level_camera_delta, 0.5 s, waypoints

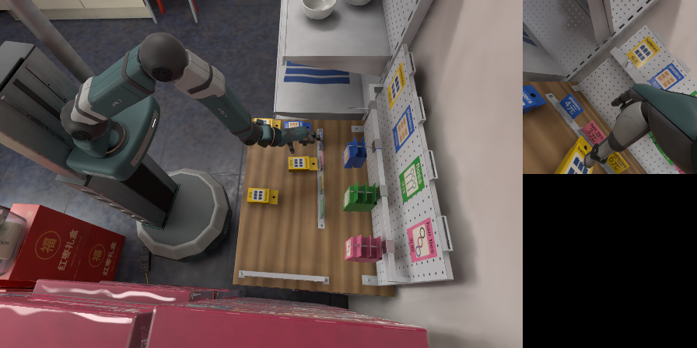R 103 870 501, 47 88 -3, 88 -46 14, 70, tips 15 -11 123, 15 103 125, 7 44 74. Base. Camera 981, -7 91 41, 100 7 0

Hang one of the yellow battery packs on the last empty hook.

R491507484503505518496t500502501i500500500m500500500 B500500499
